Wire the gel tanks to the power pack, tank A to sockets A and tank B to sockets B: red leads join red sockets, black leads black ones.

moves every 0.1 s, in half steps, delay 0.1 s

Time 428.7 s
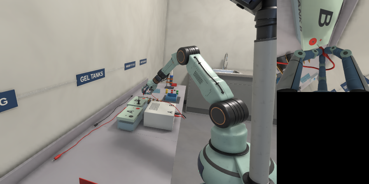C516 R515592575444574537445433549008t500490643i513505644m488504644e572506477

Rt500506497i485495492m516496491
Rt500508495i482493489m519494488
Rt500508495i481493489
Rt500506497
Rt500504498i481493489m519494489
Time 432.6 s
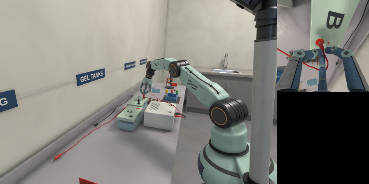C516 R514594577479596516425474560010t500490641i514507644m487506644e564527487

R502498499500500500500t500492504i503503502m494506503
R500500500t500494503m495505503
Ri502501501m496504502
Rt500501500i497499499m503498499
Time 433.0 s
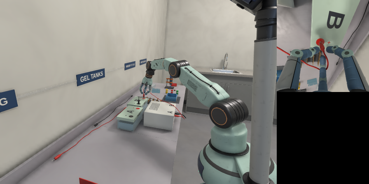C516 R514594577480597516425474560024t500480646i517510646m481511647e564527487

R497500497t500513494i483491491m518489490
R496502495t500505500i496498500m506496499
hold
Rt500498503i503502504m497502504
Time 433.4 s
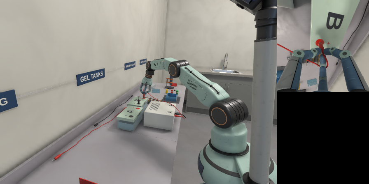C516 R514594576480597516425474560006t500487644i509505643m490506644e564527487

Ri501500502
Rt500510495i487492493m513493493
Rt500502500i499499500m502499500
Rt500509496i489494493m511493493
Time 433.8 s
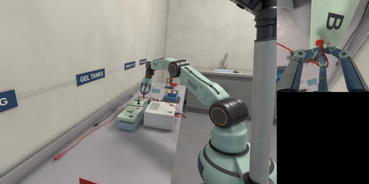C516 R514594576480597516425474560002t500490644i508504644m492504644e564527487

Rt500498502i504503502m496503502
Rt500503498i494497497m505497497
Rt500509495i486492492m513492492
R500504500t500518489i476486482m524486482
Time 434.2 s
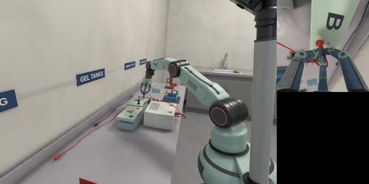C516 R514594576480597516425474560002t500491645i507504645m492504644e564527487

R500512500t500525482i468482470m531482471
R500522500m531483471
R500534500t500521486i472485476m528485477
R498534501t500517489i476487481m524488482
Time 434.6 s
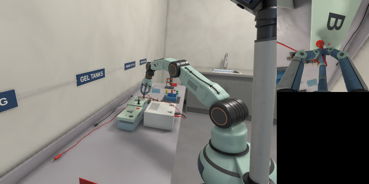C516 R514596576480597516425474560000t500492644i506503644m493503643e564527487

R499528503t500513492i481489486m519490487
R499518503t500511494i483491489m517491489
R499506503t500502499i494497496m506497496
R499494503t500491502i507504501m494504501
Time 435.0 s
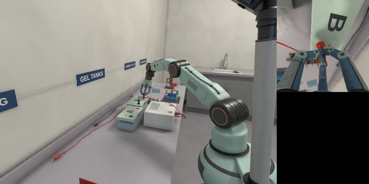C516 R514597575479596517425474560000t500492643i506504644m493503644e564527487

R499488503t500487503i512506503m490507502
R501486502t500486503i513507503m489509503
Rt500493502i508505503m489508503
Ri503502501m492506502
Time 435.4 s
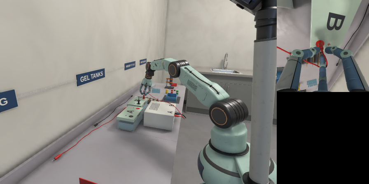C516 R514595576480597516425474560020t500481646i516509646m485508646e564527487

Rt500501500
hold
Rm499501500
Rm502499500
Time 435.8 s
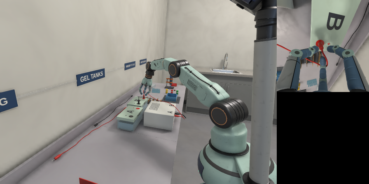C516 R514595576480597516425474560030t500479647i519511647m478513647e564527487

R500498500t500498500i501501500m502498499
R502488499
R504474499
R507456495
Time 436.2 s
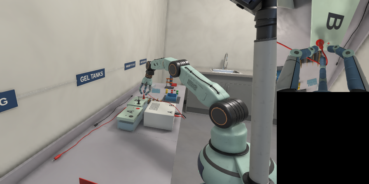C516 R514592576480597516425474560030t500477647i519511647m479512647e564526487

R506440494501502504500t500501499i498499499m501500499
R504426492502504516500t500501500i499499500m502500500
R497414486503508533500
R486406471503512544500
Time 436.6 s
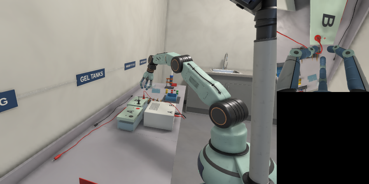C516 R514576574468593519431464562028t500478647i519511647m481512646e568514482

R471406449502516548500
R454424423498518547500
R441454406491518541500
R434484396485520537500
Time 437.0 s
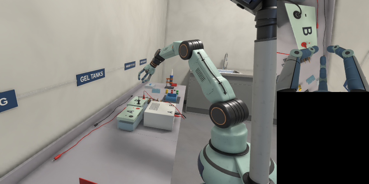C516 R505560559442578523455445571027t500478647i519511647m481511646e572494465

R427506390480522533500
R430520393476520528500
R430530393473520525500
R433536394471522519500
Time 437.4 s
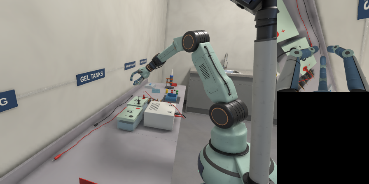C516 R491562538430568523478449583027t500478647i519511647m481511646e572487453

R433540394469520515500
R431542395468520511500
R432544397465520510500
R435546400465518508500
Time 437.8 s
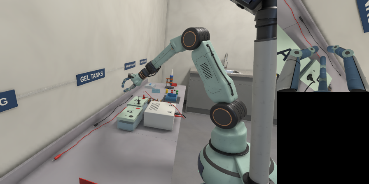C516 R476570515427565519497469595027t500478647i519511647m481511646e568485444

R438544403464516506500
R437546399463518504500
R436546397463518503500
R436546397460518501500
